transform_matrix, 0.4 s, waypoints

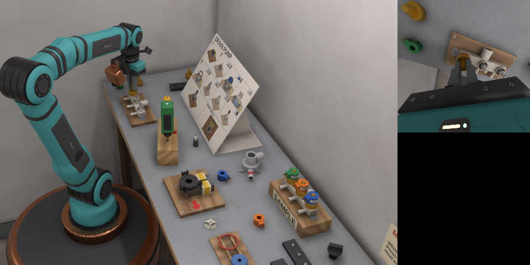R 387 103 83, 0 0 -100, 10 -99 0, 13. Camera -685 -1194 1112, 60 53 -60, 67 -74 2
matrix: 0.995 0.103 0.002 0.387 0.103 -0.995 0.001 0.103 0.002 0.000 -1.000 0.083; gripper: 0.013

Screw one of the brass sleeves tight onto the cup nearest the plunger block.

matrix: 0.820 -0.572 0.001 0.388 -0.572 -0.820 -0.001 0.104 0.001 0.001 -1.000 0.082; gripper: 0.000
